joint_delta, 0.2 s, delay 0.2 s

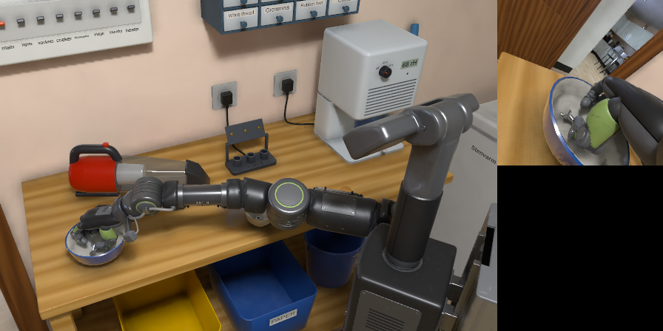R joints 98 -10 71 22 101 41 -160, 717 112 911, 20 13 -97, 93 28 23, 11, tips 18 32 98, 21 68 97, 7 50 69, -12 46 61, -26 44 56. Torso joints 660. Camera 25 653 1722, 37 -72 -58, -89 -46 1

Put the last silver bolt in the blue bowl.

R526454540402532559427502t500498500i499503500m500500502r500500502l500499501
